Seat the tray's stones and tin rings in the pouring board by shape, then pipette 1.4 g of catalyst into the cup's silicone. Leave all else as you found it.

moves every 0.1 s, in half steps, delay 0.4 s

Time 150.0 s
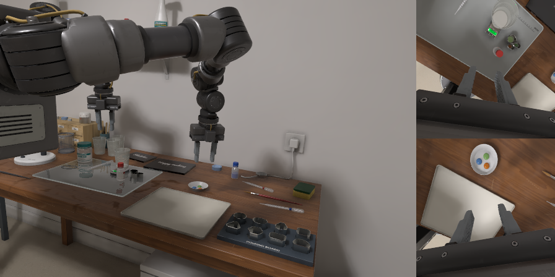C513 R498574491495599511592500538046e509478426 L404559519501600509600499505035e349460523

R379540541557454575500 L530556512494488499500
R381542533555452583500 L525552513493490500500
R386540529549454584500 L520546513494490499500
R392544527535468569500 L517536510
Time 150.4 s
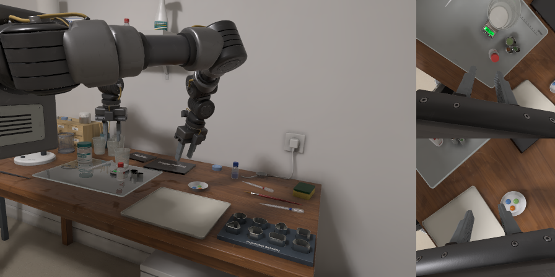C513 R477578504468591527567501575046e508484430 L409570521500600505599499513035e355470525

R394550527522486549500 L512526507498494499500
R392552530514498534500 L506512501
R395554530513500529500 L501504498
R411544527510502525500
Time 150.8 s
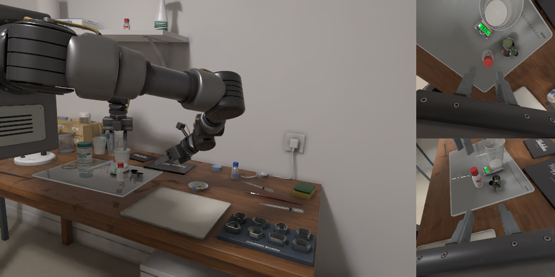C513 R453587512418546533538500593046e507520428 L414581524500600500598500520035e361480525

R433534522507502519500
R461520514503502511500
hold
hold
